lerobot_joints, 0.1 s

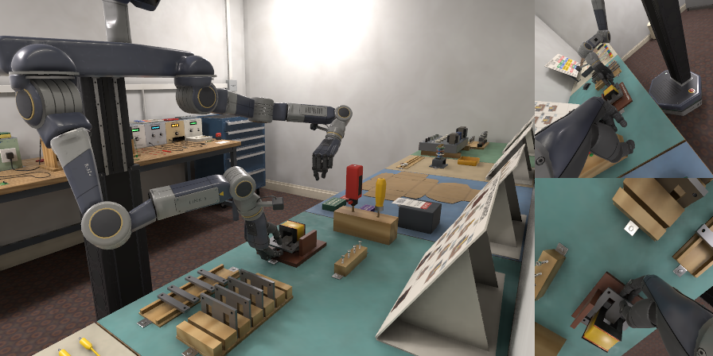R joints -8 36 -56 76 41 -71 151, 400 202 60, 2 90 -43, 2 -43 -90, 12, tips 19 57 117, 23 84 127, 3 83 124, -9 33 68, -20 34 62. L joints 83 79 -87 46 112 -108 -123, 335 548 161, 0 -4 -100, 1 100 -4, 15, tips 15 -26 125, 15 -67 125, 6 -44 74, -10 -40 66, -21 -39 60. Torso joints 629. Base. Camera 934 -541 479, -59 77 -25, 79 61 -2
{"right_j1.pos": -8.0, "right_j2.pos": 35.7, "right_j3.pos": -56.2, "right_j4.pos": 76.0, "right_j5.pos": 40.5, "right_j6.pos": -71.5, "right_j7.pos": 151.2, "right_grip.pos": 12, "right_thumb_x.pos": 19.0, "right_thumb_y.pos": 57.0, "right_thumb_z.pos": 116.7, "right_index_x.pos": 23.2, "right_index_y.pos": 83.7, "right_index_z.pos": 126.8, "right_middle_x.pos": 3.3, "right_middle_y.pos": 83.3, "right_middle_z.pos": 124.3, "right_ring_x.pos": -9.4, "right_ring_y.pos": 33.3, "right_ring_z.pos": 67.7, "right_little_x.pos": -19.7, "right_little_y.pos": 33.7, "right_little_z.pos": 62.1, "left_j1.pos": 82.7, "left_j2.pos": 78.9, "left_j3.pos": -86.9, "left_j4.pos": 45.8, "left_j5.pos": 112.0, "left_j6.pos": -107.9, "left_j7.pos": -123.5, "left_grip.pos": 15, "left_thumb_x.pos": 14.7, "left_thumb_y.pos": -25.7, "left_thumb_z.pos": 124.5, "left_index_x.pos": 15.0, "left_index_y.pos": -67.2, "left_index_z.pos": 125.4, "left_middle_x.pos": 6.4, "left_middle_y.pos": -43.6, "left_middle_z.pos": 74.3, "left_ring_x.pos": -9.6, "left_ring_y.pos": -40.2, "left_ring_z.pos": 66.0, "left_little_x.pos": -21.2, "left_little_y.pos": -38.9, "left_little_z.pos": 59.9, "t1.pos": 628.9, "forward.pos": 0.0, "left.pos": 0.0, "turn_left.pos": 0.0}

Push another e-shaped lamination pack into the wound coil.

{"right_j1.pos": -8.0, "right_j2.pos": 37.2, "right_j3.pos": -55.4, "right_j4.pos": 76.1, "right_j5.pos": 42.9, "right_j6.pos": -74.1, "right_j7.pos": 151.3, "right_grip.pos": 12, "right_thumb_x.pos": 18.8, "right_thumb_y.pos": 55.8, "right_thumb_z.pos": 116.9, "right_index_x.pos": 22.2, "right_index_y.pos": 79.7, "right_index_z.pos": 126.8, "right_middle_x.pos": 4.3, "right_middle_y.pos": 83.3, "right_middle_z.pos": 125.3, "right_ring_x.pos": -9.5, "right_ring_y.pos": 33.1, "right_ring_z.pos": 67.4, "right_little_x.pos": -19.0, "right_little_y.pos": 33.9, "right_little_z.pos": 62.1, "left_j1.pos": 82.8, "left_j2.pos": 78.9, "left_j3.pos": -86.9, "left_j4.pos": 45.9, "left_j5.pos": 112.0, "left_j6.pos": -107.9, "left_j7.pos": -123.5, "left_grip.pos": 16, "left_thumb_x.pos": 14.8, "left_thumb_y.pos": -25.6, "left_thumb_z.pos": 124.5, "left_index_x.pos": 15.2, "left_index_y.pos": -66.6, "left_index_z.pos": 125.1, "left_middle_x.pos": 6.3, "left_middle_y.pos": -43.5, "left_middle_z.pos": 74.1, "left_ring_x.pos": -9.6, "left_ring_y.pos": -40.3, "left_ring_z.pos": 65.9, "left_little_x.pos": -20.9, "left_little_y.pos": -38.9, "left_little_z.pos": 59.8, "t1.pos": 628.9, "forward.pos": 0.1, "left.pos": 0.0, "turn_left.pos": 0.0}
